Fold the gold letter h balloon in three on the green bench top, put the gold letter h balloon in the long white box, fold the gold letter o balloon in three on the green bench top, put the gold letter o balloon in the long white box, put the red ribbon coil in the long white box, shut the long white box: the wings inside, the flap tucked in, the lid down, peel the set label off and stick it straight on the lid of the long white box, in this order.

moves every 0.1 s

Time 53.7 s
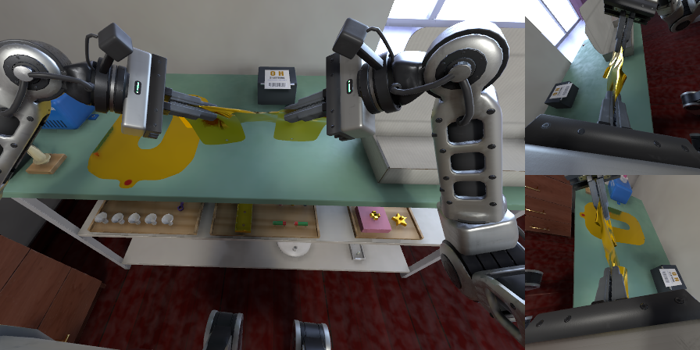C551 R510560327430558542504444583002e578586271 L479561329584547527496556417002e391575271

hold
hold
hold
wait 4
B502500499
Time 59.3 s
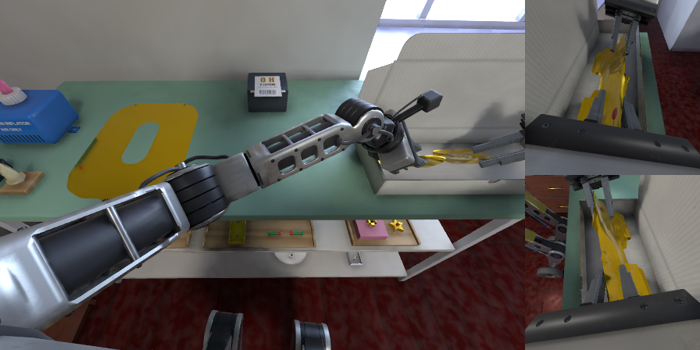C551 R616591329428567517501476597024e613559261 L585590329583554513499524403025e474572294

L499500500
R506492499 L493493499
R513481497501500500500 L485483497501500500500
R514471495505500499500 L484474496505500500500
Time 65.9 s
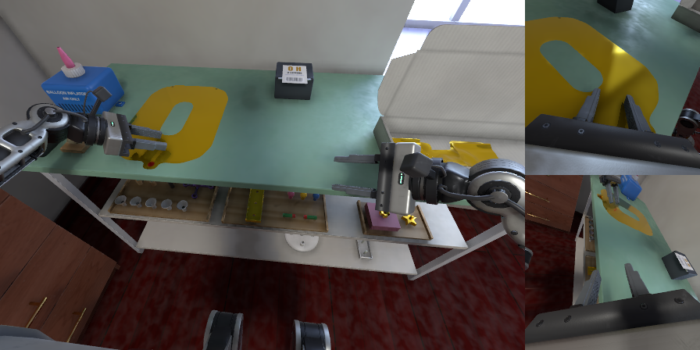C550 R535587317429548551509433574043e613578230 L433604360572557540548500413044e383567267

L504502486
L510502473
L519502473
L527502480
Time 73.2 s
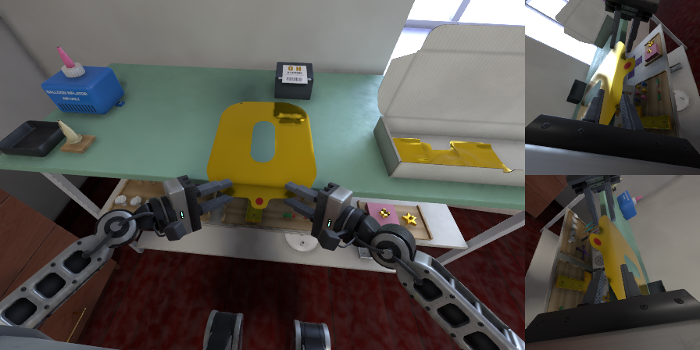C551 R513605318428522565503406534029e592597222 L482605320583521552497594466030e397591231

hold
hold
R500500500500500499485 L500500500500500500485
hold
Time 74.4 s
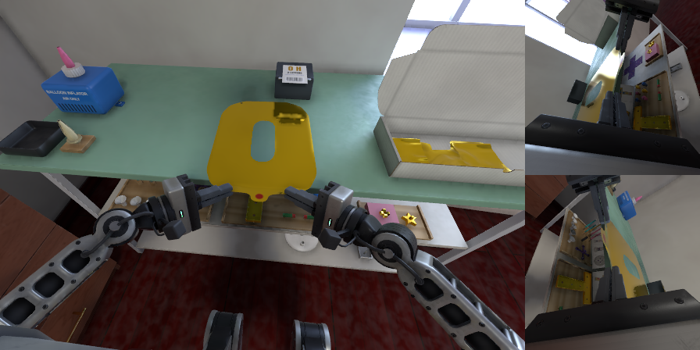C551 R513605318428522565503406534001e592597222 L482604320583521552498594466002e396591232

R499490499493500500500 L500490499493500500500
R499481497485500501500 L500481498485500501500
R500478497482501501500 L500478498482501501500
R501478499482501501500 L500478499482501501500
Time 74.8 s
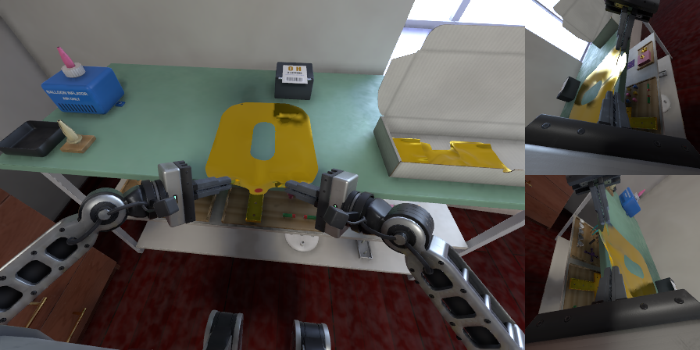C550 R513598317428532561504414551001e588599224 L482598320583531547496586450002e392588237

R501478500482501501500 L500478500482501501500
R500478500482500501500 L500478501482500501500
R500477501482500501500 L500477501481500501500
R499476501482500501500 L500476501482500501500
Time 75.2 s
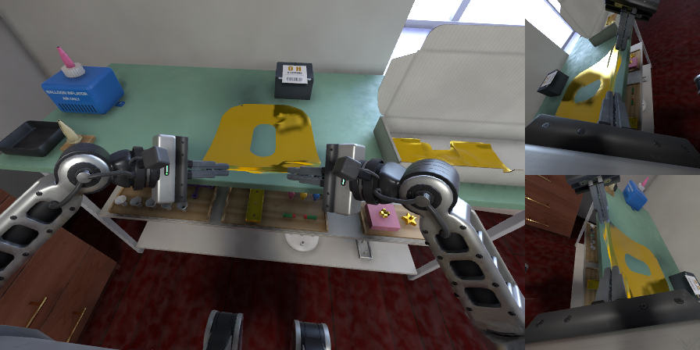C551 R513588317427546551506431572001e587599237 L482588320582545536494569428002e391585249

R499475500482501501500 L500475500482501501500
R500474500482501501500e493490539 L500473500482501501500
R500472500482500502500 L500471501482501501500
R500470500482500502500 L500470501482501501500
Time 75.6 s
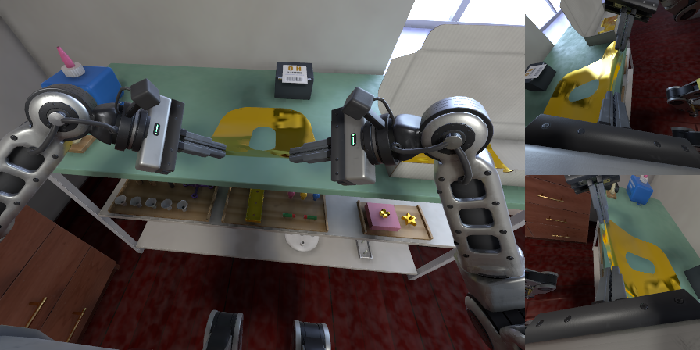C551 R513574317426558535509457590001e585594255 L482574320581556519491544410002e391580265

R500466499482500501500 L500466500482500501500
R500462499483501501500 L500462499483500501500
R500458500483501502500e496468539 L500459500483501501500
R500456501483500502500e507458536 L501456502483501501500
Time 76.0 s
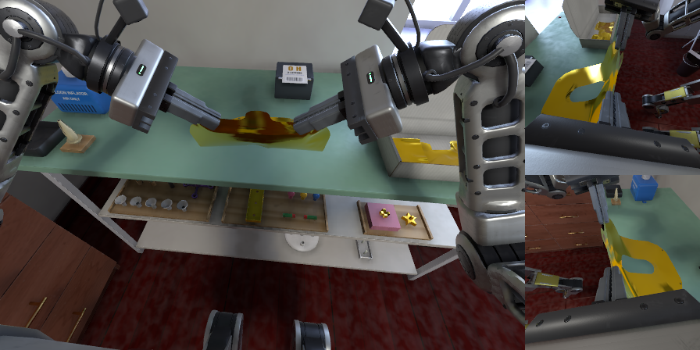C551 R513556317425563519510482598001e583582273 L482557320580561503490518402002e395571281

R500456507484501501500e509454533 L501456507484501501500
R501459514486501501500e506455528 L501458514486501501500
R502468525490501502500e502461521 L503468526490501501500
R504480536493501502500 L504480536493500501500
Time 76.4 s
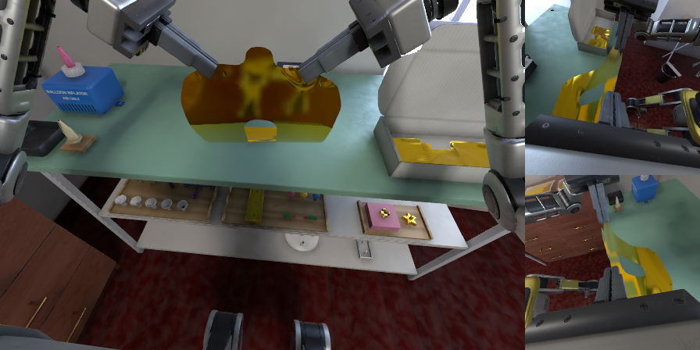C550 R513541326424564508511501599001e585563285 L483540329578562490488499401002e404560296

R505494543495500501500 L505494542495500500500
R504506545496500500500 L504506545496499500500
R504516544495501501500 L504516545495499501500
R504522542494501501500 L504522543495499501500
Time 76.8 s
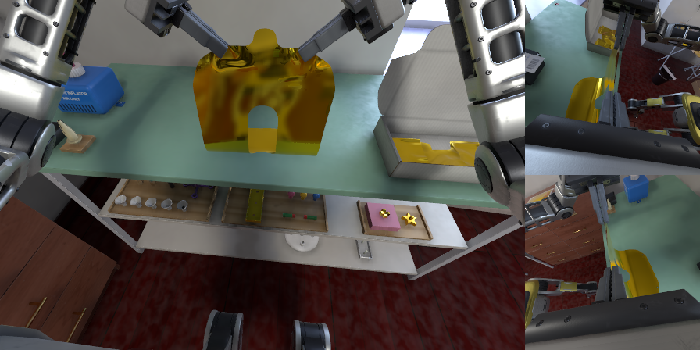C551 R515543342423564502511509599001e580555291 L485543346577561485488491401002e415553304

R505528539495501500500 L504528540495499500500
R504533536496500500500 L503532536496499500500
R503537534 L503537534
R503539530502501499500 L503539531502500501500
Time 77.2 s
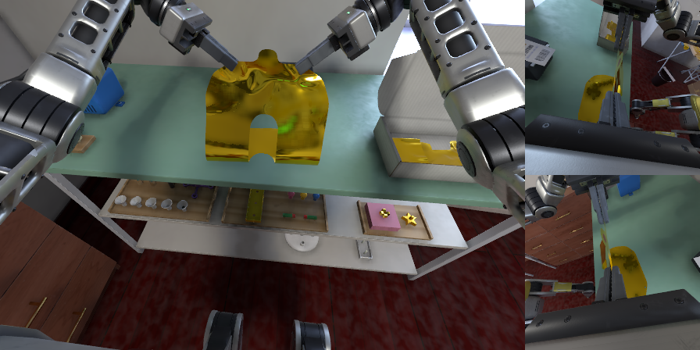C551 R517556358422563498510517598001e573550295 L487556362577560481488484402002e425550308

R502538524509501498500 L502539524508500500500
R502537517515500498500 L501536518515499499500
R501531509517500498500 L500531510518499498500
R501524502518501498500 L500524503518499498500
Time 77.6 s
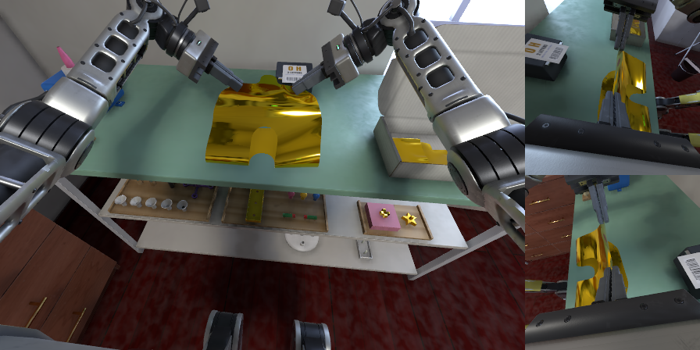C551 R518572366424564512511494599001e573556293 L488572370579561494488506401002e425556307

R500519496518500498500e514534482 L499519496518500498500e482531482
R499517491517500498500 L498517491518500498500
R498516487517500499500 L498516487517500498500
R498515482518500499500 L498514482517500498500
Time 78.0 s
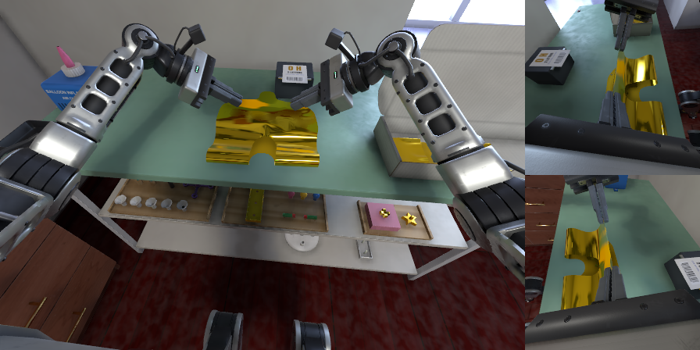C551 R518580362426561530511467594001e580571283 L487579365581558511489533406002e416569298

R498515476517500498500 L497514477517500498500
R497514470516500498500 L497514471516500498500
R496514464513499499500 L496515464514500499500
R496514461510499499500 L496514461510500499500
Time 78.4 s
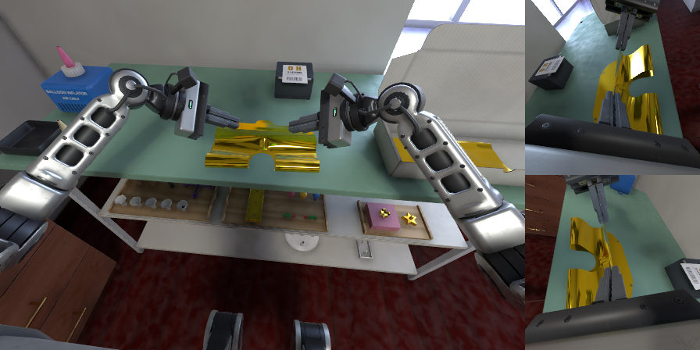C551 R516585350428555542510448585001e588583268 L485585353582553523491552415002e404579282

R498508475 L498508474505501499500
R499502492501500500500
hold
hold
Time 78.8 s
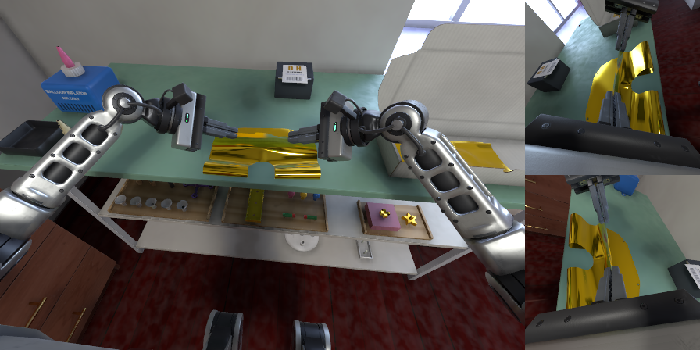C551 R515587343428553544510444583001e591586262 L485587347582551525490556418002e400581276

R500500500
hold
hold
R501501501 L500501501
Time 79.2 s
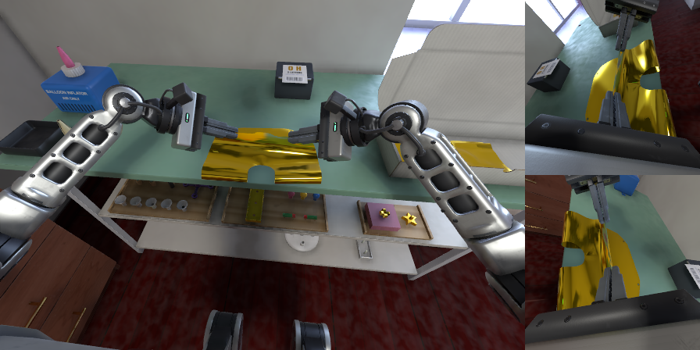C551 R516587343428553544510444583001e591586262 L485587347582551525490556418002e400581277

hold
L500500500
hold
hold
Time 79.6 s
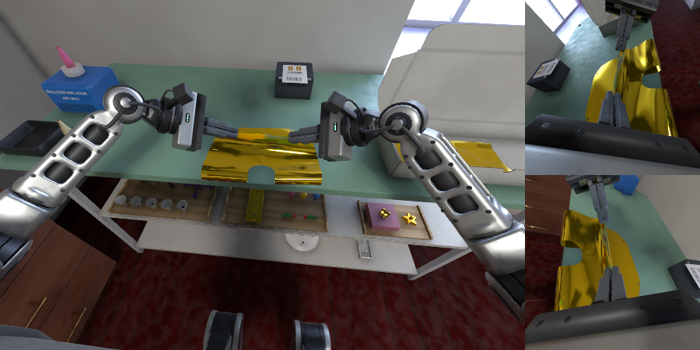C551 R516588344428553544510444583001e591586262 L485587347582551525490556418002e400581277

R500500500
hold
hold
hold
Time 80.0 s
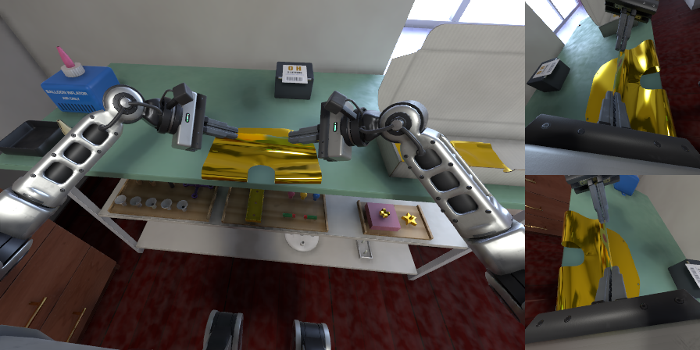C551 R516588344428553544510444583001e591586262 L485587347582551525490556418002e400581277

hold
hold
hold
hold
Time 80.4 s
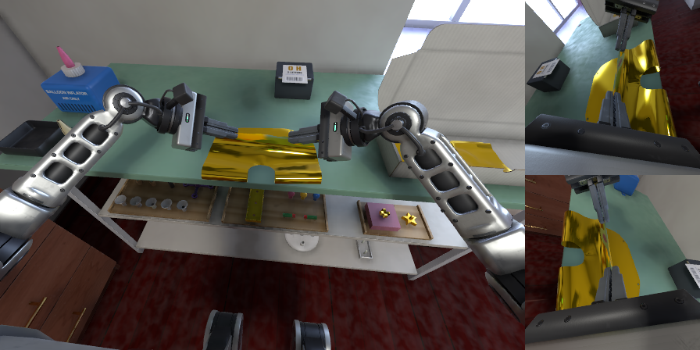C551 R516588344428553544510444583001e591586262 L485587347582551525490556418002e400581277

L500500500
hold
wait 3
B502500500
B511500500
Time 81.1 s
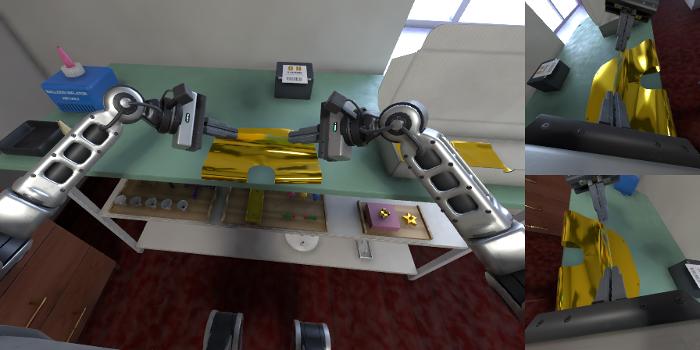C550 R516588344428553544510444582001e591586263 L485587347582551525490556418002e400581277

B523500500
B530500500
B525500499
hold
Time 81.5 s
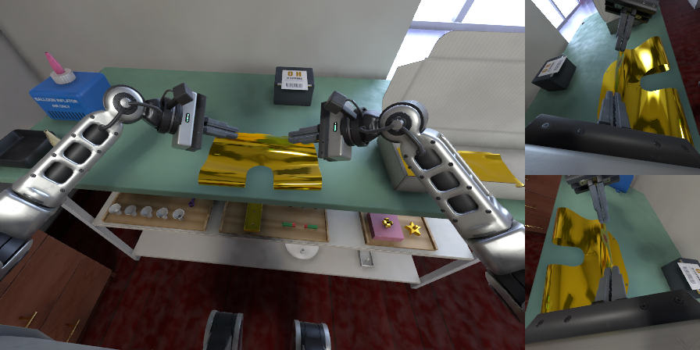C551 R516588343428553544510445583001e591585262 L485588347582551525490556417002e400581276

hold
hold
hold
hold
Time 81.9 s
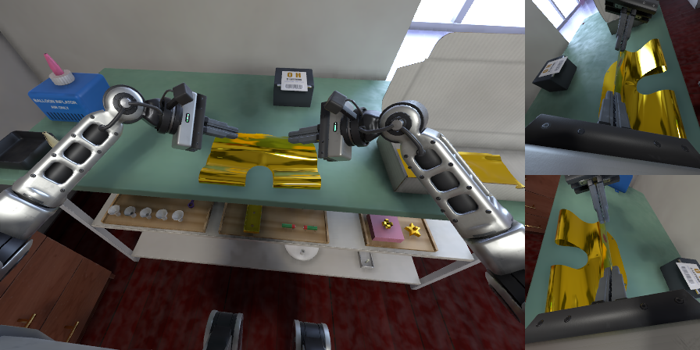C551 R516588344428553544510444583001e591586262 L485587347582551525490556418002e400581277

hold
hold
hold
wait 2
R500485538510498499500 L499486536510498499500
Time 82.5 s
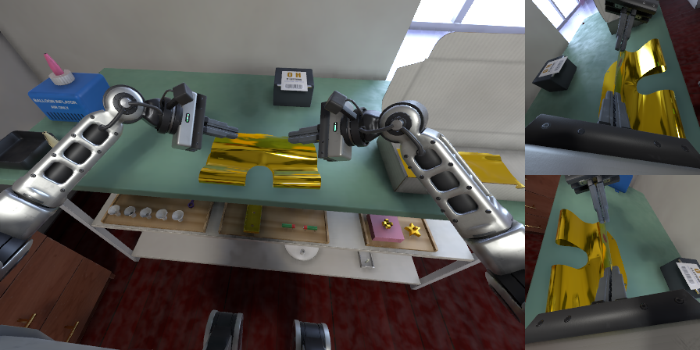C551 R516588344428553544510444583001e591586262 L485587347582551525490556418002e400581277

R499473574519496498500 L499474570519496499500
R498483577521496498500 L497484573521496499500
R497497564521497499500 L496498561520496499500
R497505553519498500500 L496505550518496499500
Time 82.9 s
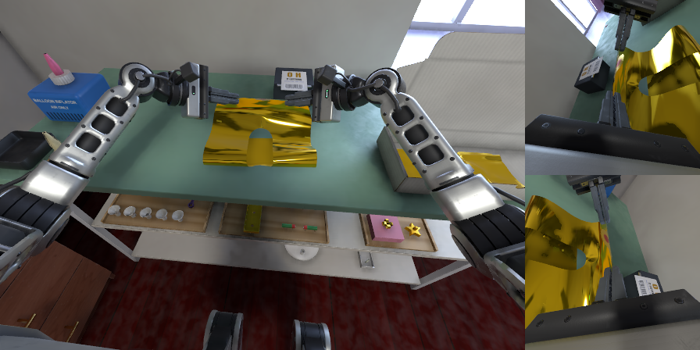C550 R515581374426541553503423563001e579578279 L484581376582539542496577437002e412579289

R497516510505500500500 L496515508505497500500
R498526458490501500500e516523473 L497526458491498501500
R498530431484500500500e527529460 L498530431484499501500e468516458
R498522426487499500500e530523456 L498523425486500500500e466511454
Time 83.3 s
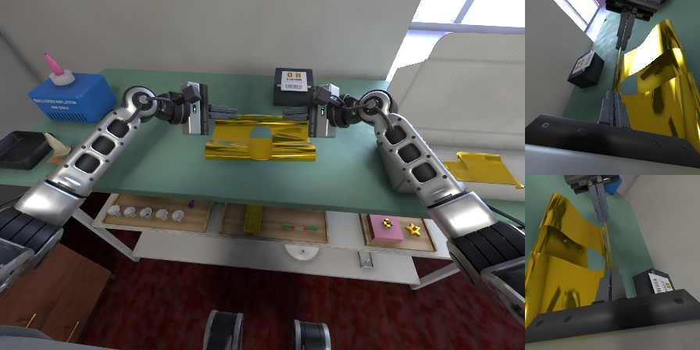C550 R514590363426544551504427568001e582584271 L483591365580542542497573432002e406583279

R498512422491499500500e531519452 L497512422491501500500e463503450
R498503433495499500500 L498503434495501500500
R499501466 L499500466
R500501492 L500501492
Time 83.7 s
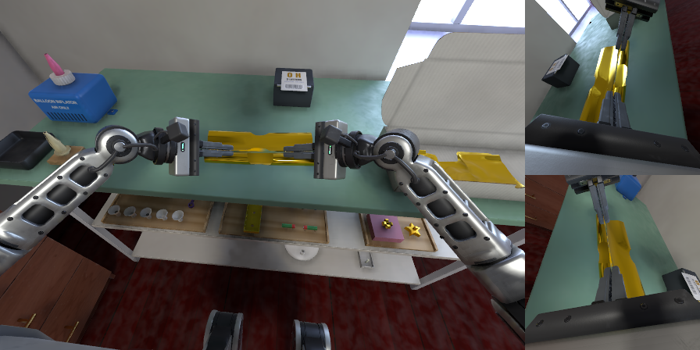C550 R513593338426547547503432574001e592590255 L482593340580546538497567426002e394584263

hold
hold
hold
hold
